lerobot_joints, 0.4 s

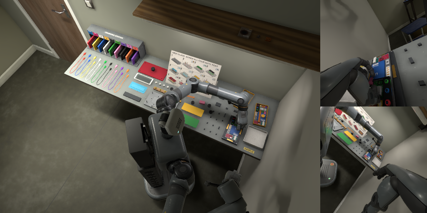R joints 95 142 -62 125 -44 91 143, 275 -317 1179, -4 -24 -97, 66 73 -21, 96, tips 17 -13 122, 29 106 123, 6 107 125, -18 107 121. L joints 50 46 -44 88 105 -75 -64, 564 87 830, -2 -13 -99, 21 97 -13, 12, tips 17 -27 106, 26 -67 109, 6 -44 75, -13 -40 66. Torso joints 579. Base. Camera 14 -427 2304, 2 48 -88, 98 -20 -8
{"right_j1.pos": 95.2, "right_j2.pos": 141.8, "right_j3.pos": -61.8, "right_j4.pos": 124.9, "right_j5.pos": -44.2, "right_j6.pos": 91.1, "right_j7.pos": 143.5, "right_grip.pos": 100, "right_thumb_x.pos": 16.9, "right_thumb_y.pos": -12.7, "right_thumb_z.pos": 121.9, "right_index_x.pos": 29.1, "right_index_y.pos": 106.0, "right_index_z.pos": 123.5, "right_middle_x.pos": 5.6, "right_middle_y.pos": 107.0, "right_middle_z.pos": 124.6, "right_ring_x.pos": -18.0, "right_ring_y.pos": 106.8, "right_ring_z.pos": 121.1, "left_j1.pos": 49.8, "left_j2.pos": 45.9, "left_j3.pos": -44.3, "left_j4.pos": 87.8, "left_j5.pos": 105.1, "left_j6.pos": -75.2, "left_j7.pos": -63.8, "left_grip.pos": 12, "left_thumb_x.pos": 17.4, "left_thumb_y.pos": -27.2, "left_thumb_z.pos": 106.0, "left_index_x.pos": 25.8, "left_index_y.pos": -67.3, "left_index_z.pos": 109.4, "left_middle_x.pos": 5.6, "left_middle_y.pos": -43.7, "left_middle_z.pos": 74.9, "left_ring_x.pos": -13.1, "left_ring_y.pos": -40.1, "left_ring_z.pos": 66.5, "t1.pos": 579.3, "forward.pos": 0.0, "left.pos": 0.0, "turn_left.pos": 0.0}

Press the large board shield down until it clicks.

{"right_j1.pos": 95.1, "right_j2.pos": 141.7, "right_j3.pos": -61.7, "right_j4.pos": 124.7, "right_j5.pos": -44.2, "right_j6.pos": 91.2, "right_j7.pos": 143.5, "right_grip.pos": 100, "right_thumb_x.pos": 16.8, "right_thumb_y.pos": -12.7, "right_thumb_z.pos": 121.9, "right_index_x.pos": 29.1, "right_index_y.pos": 105.9, "right_index_z.pos": 123.5, "right_middle_x.pos": 5.6, "right_middle_y.pos": 107.0, "right_middle_z.pos": 124.6, "right_ring_x.pos": -18.0, "right_ring_y.pos": 106.8, "right_ring_z.pos": 121.1, "left_j1.pos": 50.1, "left_j2.pos": 46.5, "left_j3.pos": -43.2, "left_j4.pos": 88.7, "left_j5.pos": 105.9, "left_j6.pos": -75.9, "left_j7.pos": -62.8, "left_grip.pos": 16, "left_thumb_x.pos": 17.5, "left_thumb_y.pos": -24.4, "left_thumb_z.pos": 108.4, "left_index_x.pos": 25.5, "left_index_y.pos": -66.7, "left_index_z.pos": 109.2, "left_middle_x.pos": 5.6, "left_middle_y.pos": -43.7, "left_middle_z.pos": 75.0, "left_ring_x.pos": -13.2, "left_ring_y.pos": -40.4, "left_ring_z.pos": 66.2, "t1.pos": 579.2, "forward.pos": 0.0, "left.pos": 0.0, "turn_left.pos": -0.1}
